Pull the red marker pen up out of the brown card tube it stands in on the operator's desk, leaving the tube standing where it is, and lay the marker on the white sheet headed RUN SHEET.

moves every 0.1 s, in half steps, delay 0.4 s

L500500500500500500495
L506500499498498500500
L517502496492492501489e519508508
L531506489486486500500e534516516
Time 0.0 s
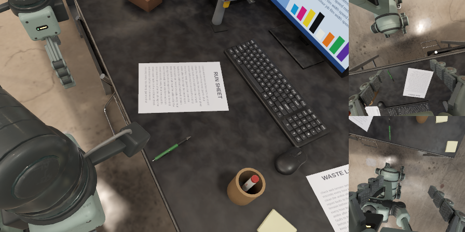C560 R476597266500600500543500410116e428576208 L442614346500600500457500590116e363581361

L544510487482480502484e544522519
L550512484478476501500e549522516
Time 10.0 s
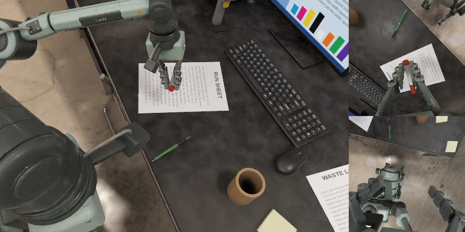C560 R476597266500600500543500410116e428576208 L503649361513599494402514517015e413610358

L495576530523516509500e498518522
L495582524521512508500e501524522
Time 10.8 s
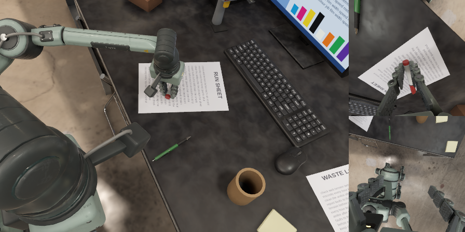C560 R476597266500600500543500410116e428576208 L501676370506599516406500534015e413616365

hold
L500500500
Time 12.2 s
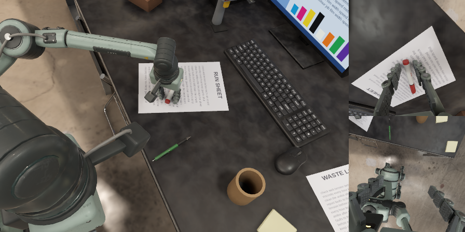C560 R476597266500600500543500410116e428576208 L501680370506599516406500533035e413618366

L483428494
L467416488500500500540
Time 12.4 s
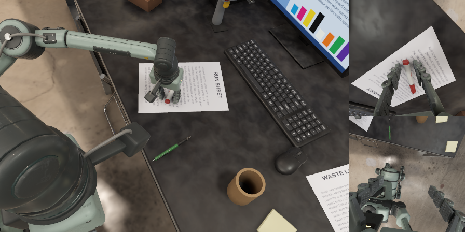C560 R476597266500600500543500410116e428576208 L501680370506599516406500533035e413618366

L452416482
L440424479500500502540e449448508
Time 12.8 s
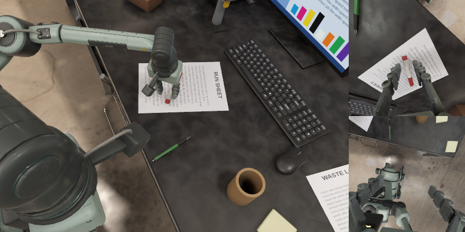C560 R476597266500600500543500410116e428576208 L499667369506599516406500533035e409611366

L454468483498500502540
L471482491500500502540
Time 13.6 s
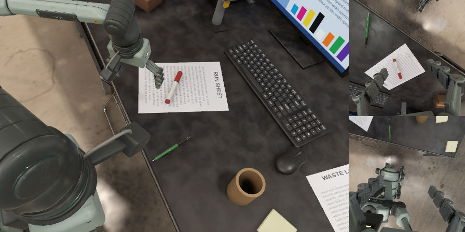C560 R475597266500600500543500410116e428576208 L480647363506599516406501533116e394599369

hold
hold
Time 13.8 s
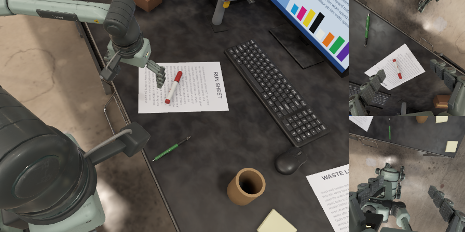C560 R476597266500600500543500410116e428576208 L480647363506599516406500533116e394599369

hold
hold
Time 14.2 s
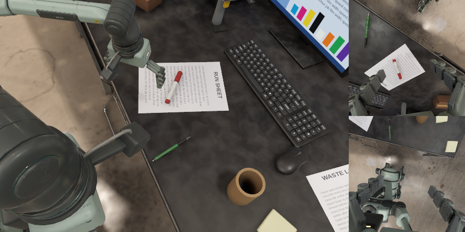C560 R476597266500600500543500410116e428576208 L480648363506599516406500533116e394599369

hold
hold
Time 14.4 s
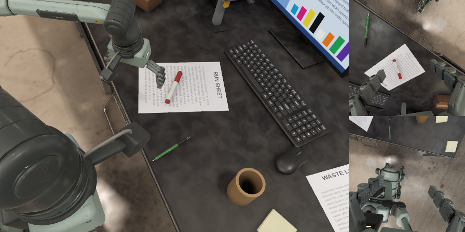C560 R476597266500600500543500410116e428576208 L480648363506599516406500533116e394599369

hold
hold
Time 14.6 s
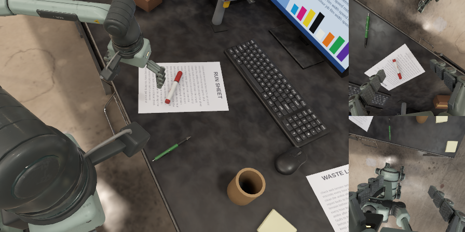C560 R476597266500600500543500410116e428576208 L480648363506599516406500533116e394599369

done
